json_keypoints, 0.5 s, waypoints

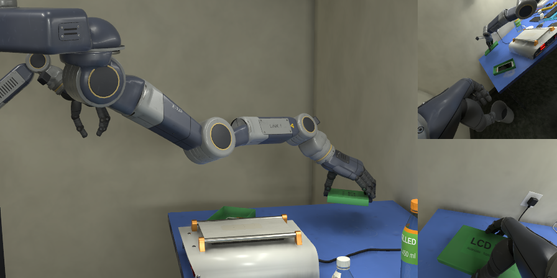R 743 -454 95, 34 8 -94, 41 -91 8, 91, tips 15 -15 122, 21 88 127, 3 96 128, -15 95 124, -28 104 102. L 410 156 245, 6 -8 -99, -63 77 -11, 24, tips 15 -27 124, 21 -66 125, 4 -66 125, -12 -66 121, -28 -69 109. Camera -873 -1229 611, 78 60 -21, 61 -80 -1
{"right": {"points": [702.2, -463.4, 207.2, 720.5, -403.6, 90.7, 766.3, -504.6, 99.0], "thumb": [14.8, -14.6, 121.7], "index": [21.2, 87.5, 126.7], "middle": [3.2, 95.7, 127.8], "ring": [-14.9, 95.4, 123.7], "little": [-28.3, 104.3, 102.3]}, "left": {"points": [402.5, 166.2, 364.5, 396.5, 173.1, 242.8, 424.1, 139.1, 247.5], "thumb": [14.9, -27.1, 124.0], "index": [20.8, -66.2, 125.0], "middle": [3.7, -66.0, 124.9], "ring": [-12.1, -66.4, 121.2], "little": [-27.7, -69.0, 109.4]}}

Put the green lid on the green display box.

{"right": {"points": [594.3, -293.0, 190.9, 639.1, -243.2, 80.3, 666.2, -335.0, 92.0], "thumb": [7.8, 1.9, 123.8], "index": [20.3, 81.5, 126.8], "middle": [4.3, 81.6, 127.0], "ring": [-13.4, 81.7, 124.4], "little": [-27.8, 104.4, 102.3]}, "left": {"points": [402.0, 166.5, 364.9, 396.1, 173.3, 243.3, 423.6, 139.6, 247.9], "thumb": [15.0, -26.7, 124.0], "middle": [3.7, -65.4, 124.9], "little": [-27.5, -68.6, 109.3]}}
